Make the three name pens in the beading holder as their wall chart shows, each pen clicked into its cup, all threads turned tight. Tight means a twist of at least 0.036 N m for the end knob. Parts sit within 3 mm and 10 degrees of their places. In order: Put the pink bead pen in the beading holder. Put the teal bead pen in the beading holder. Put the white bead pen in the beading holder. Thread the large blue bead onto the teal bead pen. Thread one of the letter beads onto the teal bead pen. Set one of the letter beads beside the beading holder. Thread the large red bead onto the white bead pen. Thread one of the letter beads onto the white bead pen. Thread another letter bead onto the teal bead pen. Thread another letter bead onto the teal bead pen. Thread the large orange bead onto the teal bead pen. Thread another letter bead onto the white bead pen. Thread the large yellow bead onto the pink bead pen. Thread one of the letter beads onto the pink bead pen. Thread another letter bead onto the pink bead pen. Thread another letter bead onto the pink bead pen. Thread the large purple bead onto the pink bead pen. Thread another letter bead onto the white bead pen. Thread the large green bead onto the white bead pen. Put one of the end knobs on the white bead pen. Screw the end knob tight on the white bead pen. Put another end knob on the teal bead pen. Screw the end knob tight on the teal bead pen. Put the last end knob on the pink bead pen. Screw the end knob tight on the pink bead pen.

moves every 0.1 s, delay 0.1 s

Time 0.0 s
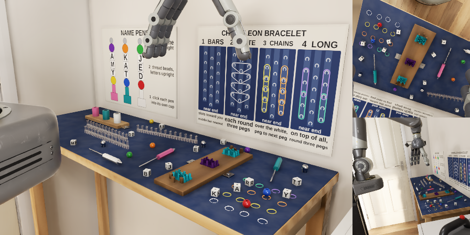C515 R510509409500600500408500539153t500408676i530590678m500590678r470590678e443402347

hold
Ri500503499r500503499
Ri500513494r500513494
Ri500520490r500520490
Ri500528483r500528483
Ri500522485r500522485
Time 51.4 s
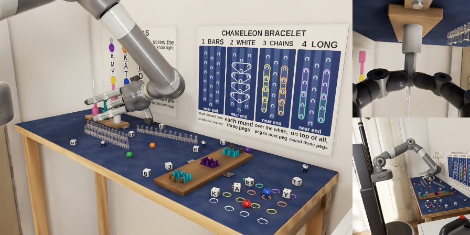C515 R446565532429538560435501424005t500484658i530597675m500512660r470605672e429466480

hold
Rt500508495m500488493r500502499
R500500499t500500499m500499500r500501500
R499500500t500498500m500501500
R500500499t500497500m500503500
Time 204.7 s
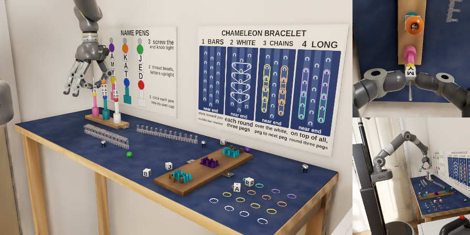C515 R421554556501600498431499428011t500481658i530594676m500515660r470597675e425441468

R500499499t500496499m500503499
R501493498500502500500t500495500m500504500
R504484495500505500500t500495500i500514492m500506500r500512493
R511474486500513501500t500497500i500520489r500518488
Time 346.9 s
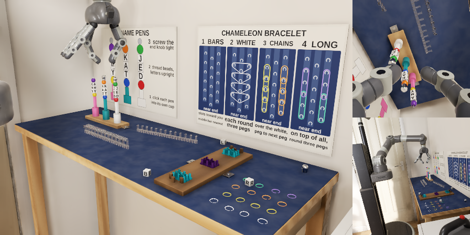C515 R440522523499600499409498458026t500474676i530623659m500523678r470625657e359442471

R511510483497495503500e520487496
R511511481497494504500e521486495
R510512479497493505500e525484493
R511512477497491505500e527483491
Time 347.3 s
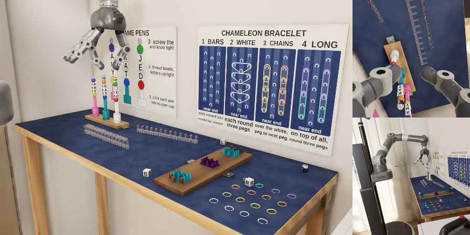C515 R445527516494600494413492451026t500474676i530623659m500523678r470625657e368436469

R510511477498489505500e528482488
R508508478498488505500e529480485
R507506479499487504500e528480482
R505505480500485504500e527480479
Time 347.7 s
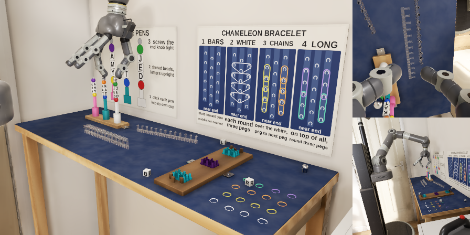C515 R449532506487599489423483438026t500474676i530623659m500523678r470625657e380428464

R502504482501484504500e526481477
R500501484503484504500e523481475
R498499486503483503500e521482474
R496497489504482502500e518483473
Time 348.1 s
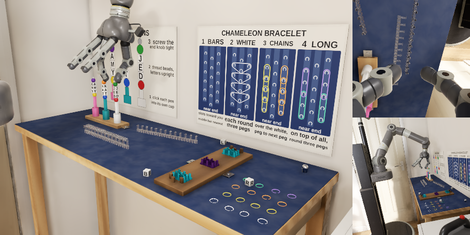C515 R450534498484598487442480421026t500474676i530623659m500523678r470625657e392419455

R496495492505482501500e515485472
R496493493505482500500e512486471
R496491494505482499500e509487472
R497489496505483498500e507488473
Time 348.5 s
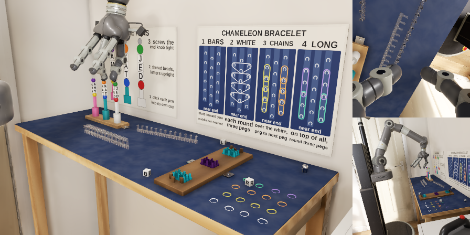C515 R449532494485598490467485407026t500474676i530623659m500523678r470625657e399412442

R498488497505484497500e504489474
R498488498504485497500e502491476
R499489499504486496500e501493478
R499489500504488496500e499494480
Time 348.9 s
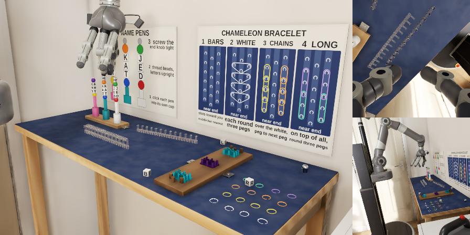C515 R448527493491599494491493401026t500474676i530623659m500523678r470625657e401407430

R499489500503490496500e498494483
R500491500502491497500e498496487
R500494500502493497500e498497490
R500496500502496498500
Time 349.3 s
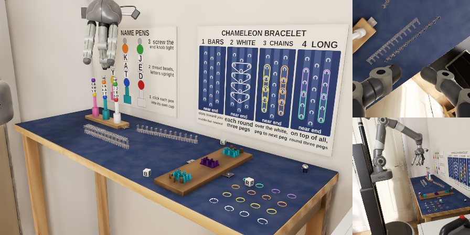C515 R448522493498600498508499400026t500474676i530623659m500523678r470625657e401405423

R500497500501498499500
hold
hold
hold
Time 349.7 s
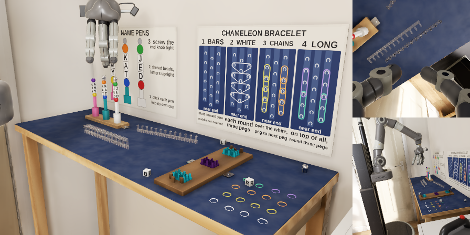C515 R448521493500600500512500401026t500474676i530623659m500523678r470625657e400404421

R504497495500494500500
R510494490500486501500
R519493484500477501500
R527493480499469501500
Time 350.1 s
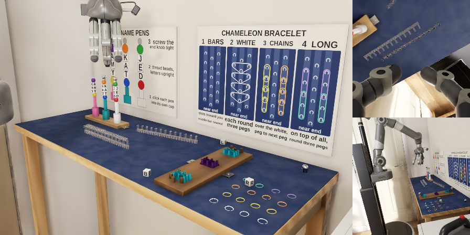C515 R450520491500600500523500403026t500474676i530623659m500523678r470625657e400404420

R531495478499465501500
R533499480499464502500
R533501480498464502500
R535504480498463501500
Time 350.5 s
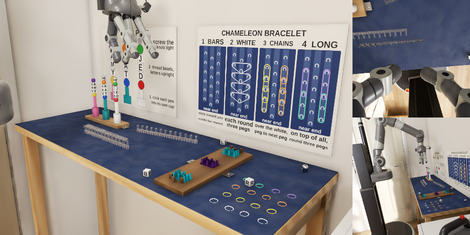C515 R463518482498600498568500426026t500474676i530623659m500523678r470625657e404404419

R536505480499461500500
R538506481499460500500
R538507481498460500500
R538509482498459500500
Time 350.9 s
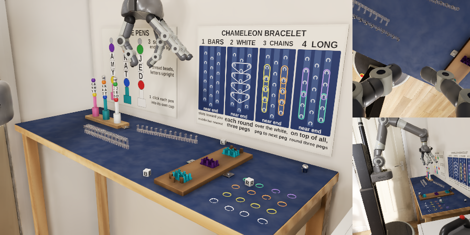C515 R479520473498600495597500477026t500474676i530623659m500523678r470625657e411406422

R540510481498458499500
R541511480498457498500
R542512481499456498500
R541513480499456499500
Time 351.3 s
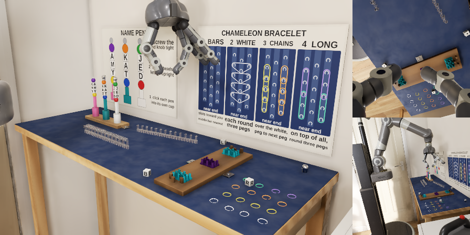C515 R497524465503600493591500541026t500474676i530623659m500523678r470625657e421410424

R541514481499456498500
R541514481499456497500
R541515481499456497500
R540516482500457497500
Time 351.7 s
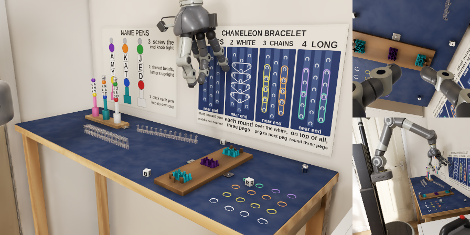C515 R516531457509599495545500589026t500474676i530623659m500523678r470625657e432414422

R539517483500457498500
R538516483501458498500
R537517483501459497500
R537518484501460497500
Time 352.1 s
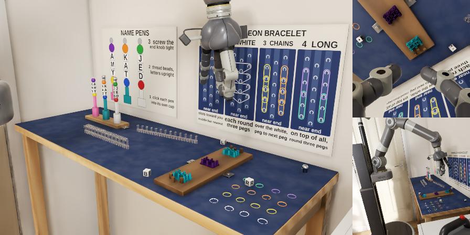C515 R534538450512599502480500598026t500474676i530623659m500523678r470625657e446421416

R537520484501460498500
R539523483501461499500
R543527481501462499500
R546532481501468499500
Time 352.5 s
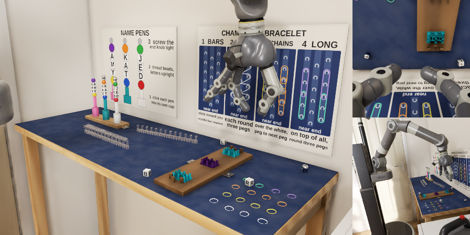C515 R551547443510599511427500568026t500474676i530623659m500523678r470625657e461433405

R547538481501479499500
R543540482501490499500
R536540485
R526535489500500499500
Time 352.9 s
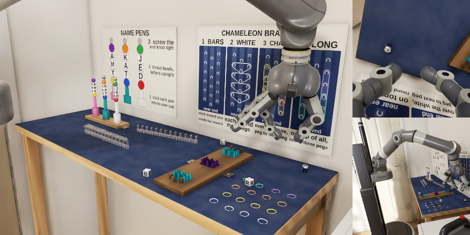C515 R571563435505599515408499539026t500474676i530623659m500523678r470625657e478459400

R516525494
R508514498
R503505500
hold
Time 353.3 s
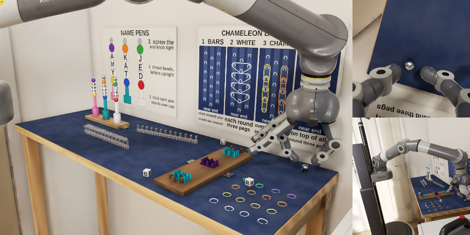C515 R579574431505599515408499539026t500474676i530623659m500523678r470625657e484475401

hold
hold
R500505500500500499500t500505500i500502498m500496500
R500510500
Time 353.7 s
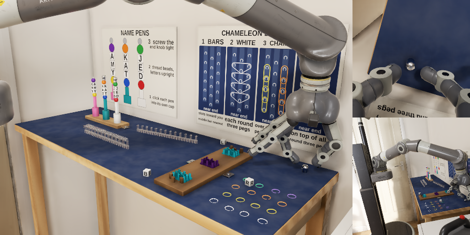C515 R579575431506599515408499539026t500474676i530623659m500523678r470625657e483475401

R500511501t500505500m500496500
R500507501t500505500m500496500
R500503500t500505500m500496500
Rt500505500m500496500
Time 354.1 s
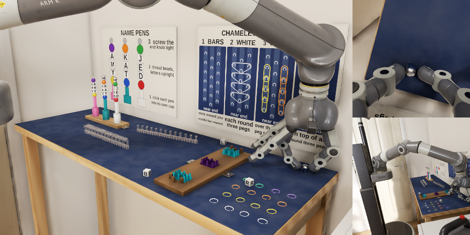C515 R579579432506599515408500539017t500479676i530622660m500519678r470625657e484477401

Rt500505500m500495500
Rt500502499i500502498m500497499r500499501
Rt500504498i500499501m500492497r500495504
Rt500505497i500494505m500491496r500493506
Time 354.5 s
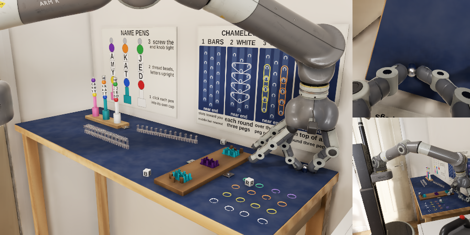C515 R579579431507599515408500539012t500482676i530622660m500517679r470625657e484477401

R499498501t500507498i500492506m500491497r500493506
R497493503i500491507r500492506
R490484508t500506498i500492506r500492506
R480477515i500492505r500492506
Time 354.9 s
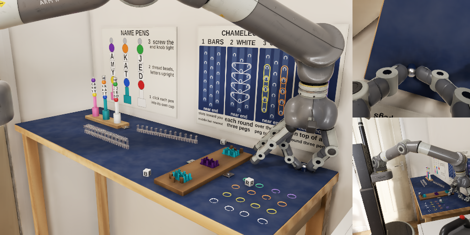C515 R579578432506599515408500539011t500483676i530614666m500516678r470617664e484475401

R469473525i500496502r500492505
R460472533i500498501r500492505
R454472537i500495503r500495503
R452474538i500493504r500494503
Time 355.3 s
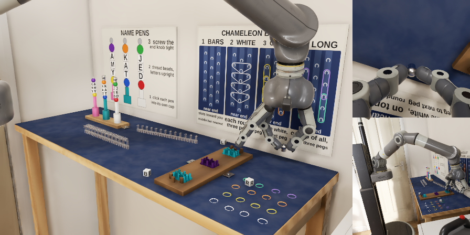C515 R566567442507599515408501539010t500483676i530607670m500516678r470606671e477456403

R452476539499499501500
R452478539
R452479540i500497501m500490496r500496502
R452479539500499501500
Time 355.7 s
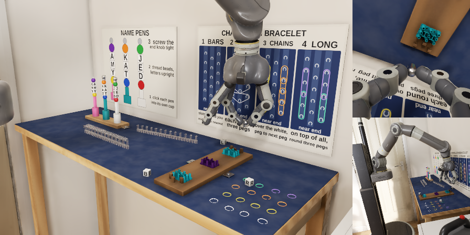C515 R544556459507599514408501539010t500483676i530601674m500516678r470600674e464437408

R451480540500496501500i500497501r500496502
R451481540500493501500i500497501m500491497
R451482540500488501500
R451482540500484501500
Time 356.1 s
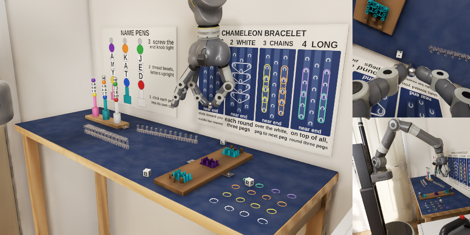C515 R522547476507599515406501534010t500483676i530597675m500516678r470597676e452426414

R452483539500482501500
R451484539500481501500
R451485541500480501500
R451486540500480501500
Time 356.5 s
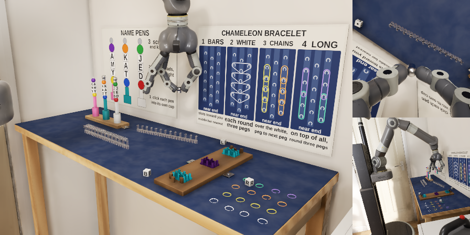C515 R500540493502599516400501507010t500483676i530595676m500516678r470596676e444420418

R451487540500481501500
R450487541500481500500
R451488541500480500500
R450489541500481501500
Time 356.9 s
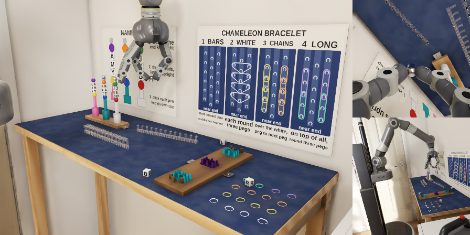C515 R477534511498599515403501477010t500483676i530595676m500516678r470596676e438418424

R450491541500483501500
R450493541501485501500
R449495541501489500500
R450497541500494500500
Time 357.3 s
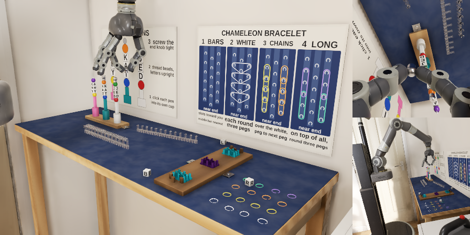C515 R455529529493599514412500452010t500483676i530595676m500516678r470596676e436420433

R450501541
R451506540
R458511535501500500500
R465514528
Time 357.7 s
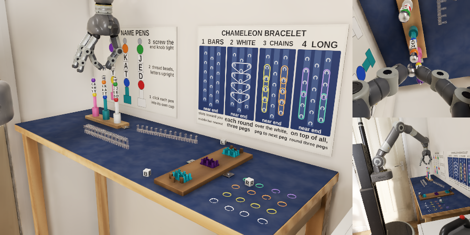C515 R432530547492599513415500447010t500483676i530595676m500516678r470596676e430425446

R478513518
R489509509
R496504503
hold
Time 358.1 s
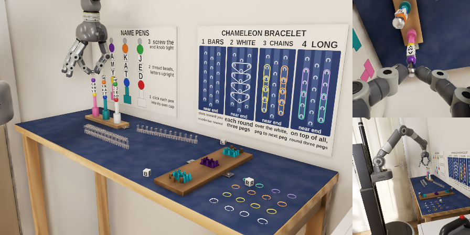C515 R421535555492599513415500447010t500483676i530595676m500516678r470596676e428429455

hold
hold
R502500500
R503501501
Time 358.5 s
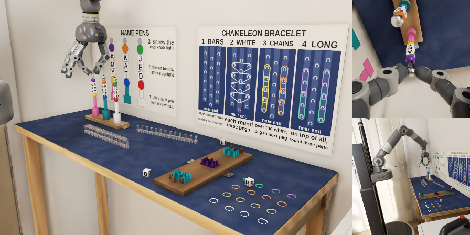C515 R421536555492599513415500447010t500483676i530595676m500516678r470596676e428429455

R503503501
R501503500
R500503500
R500503500
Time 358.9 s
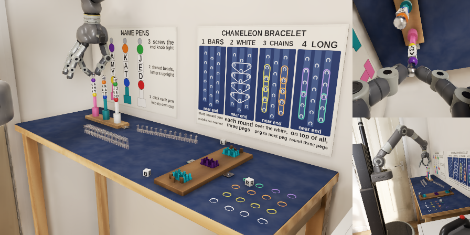C515 R422537556492599513415500447010t500483676i530595676m500516678r470596676e428430455

R500503500
R500502500
hold
hold
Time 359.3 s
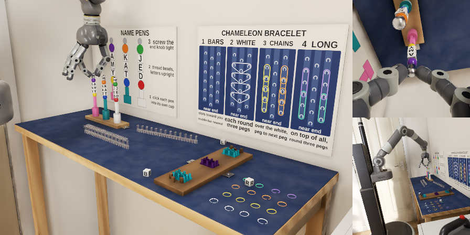C515 R421538556492599514415500447010t500483676i530595676m500516678r470596676e428430456

hold
R500500499500512500500t500508497m500486494
R500500499500525500500t500509497m500485494r500499500
R499500499500534500500i500499500
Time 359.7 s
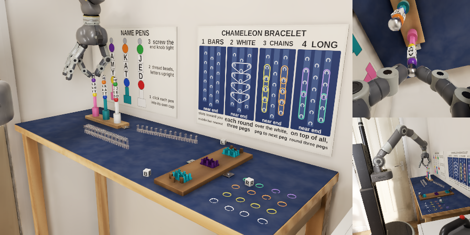C515 R421538556494599514409500459010t500483676i530595676m500516678r470596676e427430456

R499500499500540500500m500485494r500499500
R499500500500544500500
R499500500500545500500
R499500500500545500500
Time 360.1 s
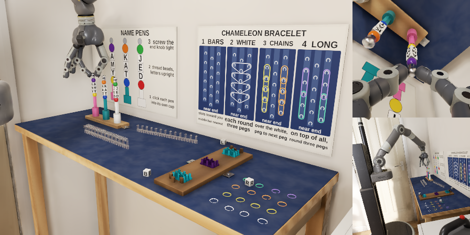C515 R421538556503599516402500520010t500483676i530594676m500516678r470595676e418426456

R499500500500546499500
R499500500500547499500
R499500500500549499500
R500500501500550500500
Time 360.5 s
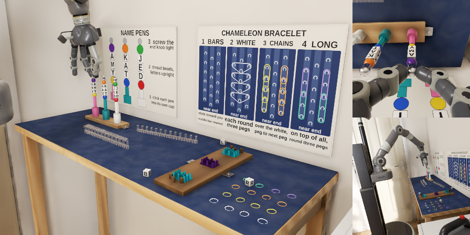C515 R421538556513599510440500580010t500483676i530594676m500516678r470595676e408426460

R500500501500551500500
R500500501499551500500
R500500501500551500500
R500500501500552499500
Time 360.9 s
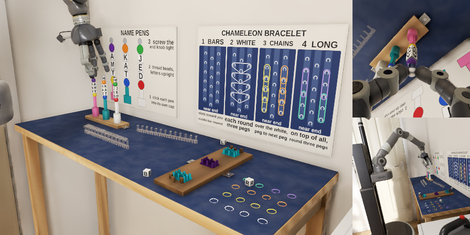C515 R421538556516599497514500599010t500483676i530594676m500516678r470595676e400430466

R501500501500552500500
R501500502500551500500
R501500501500551500500
R501500501500551500500
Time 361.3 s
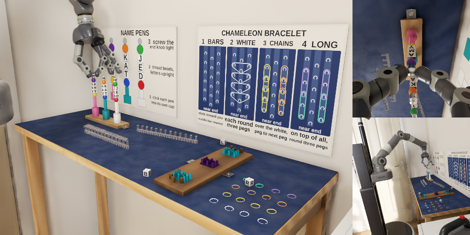C515 R421538556509599487581500558010t500483676i530594676m500516678r470595676e397437473

R502500500500551500500
R502500500500551500500
R502500500500552500500
R502500500500550500500
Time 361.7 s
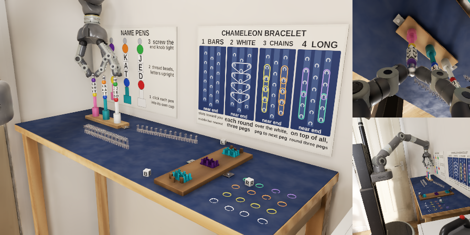C515 R421538556497599484598500482010t500483676i530594676m500516678r470595676e397441476

R501500500501540500500
R501500499501529499500
R501500499500515500500
R501500500500504500500
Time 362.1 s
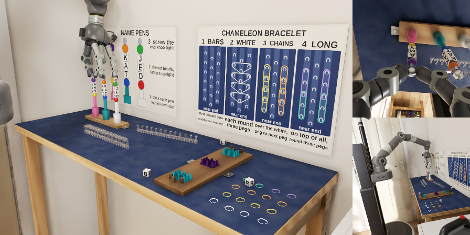C515 R421538556490599488574500433010t500483676i530594676m500516678r470595676e396441476

hold
hold
R500500500500500500500t500506497m500489496
R500501500t500502499m500497499
R500500500t500499500m500501500
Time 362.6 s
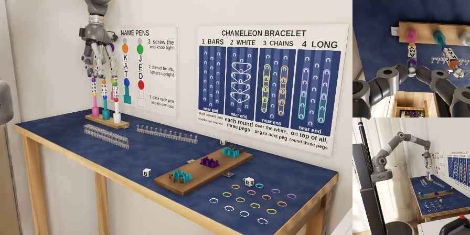C515 R421538556489599489573500432010t500483676i530594676m500516678r470595676e396440476

R500498500t500498500m500502500
R501492500t500497500m500503500
R500485499500498500500t500496500m500504500
R497485497501487500500t500495500i500510495m500503500r500510495
R494490495501474499500i500520489r500519489
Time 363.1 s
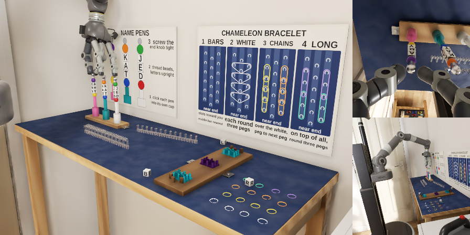C515 R421535556490599488574500433017t500480676i530594676m500519678r470595676e396439475

R493495494502460499500t500498500i500518490r500520488
R493499494503450499500i500515490r500519487
R495500495503446499500i500512492r500513491
R496500496503445500500i500510493r500508494
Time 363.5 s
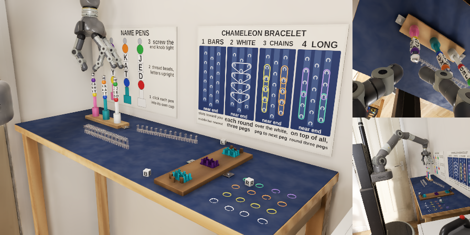C515 R419532554498599488599501484022t500476676i530614665m500521678r470616664e395434471

R498499498502445501500i500507495r500504497
R499499499502446501500
R500500500502446502500i500501499
R499500499502446502500
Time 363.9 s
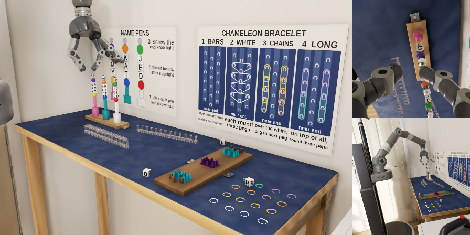C515 R418532553505600494577500564022t500476676i530624658m500521678r470624658e397429466

R500500499501447502500r500501499
R500499500500448502500
R503500502500450502500
R506500505500452502500
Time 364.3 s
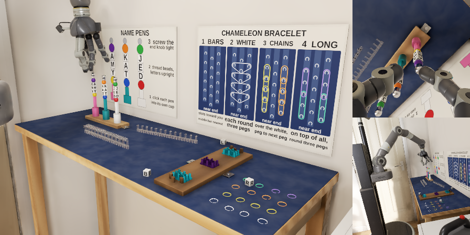C515 R418532553505600499505500600022t500476676i530624657m500521678r470624658e403427462

R507500506500452501500
R507500506500452501500
R505500505499453501500
R503500502499452501500
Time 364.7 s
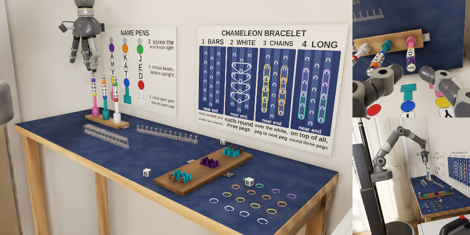C515 R420532556502600502435500576022t500476676i530625657m500521678r470623658e410428462

R501501500499451501500r500502498
R500500499499450500500
R500500500500450500500
R500500500500451500500
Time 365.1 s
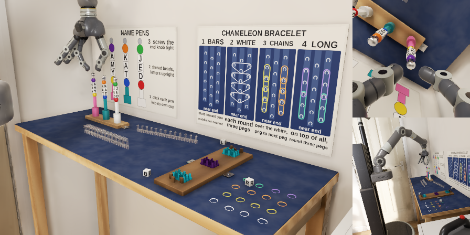C515 R421532556500600501401500511022t500476676i530625657m500521678r470623659e416430462

R501500499499451500500
R501504499500457500500
R500510500500465500500
R500514500500478500500
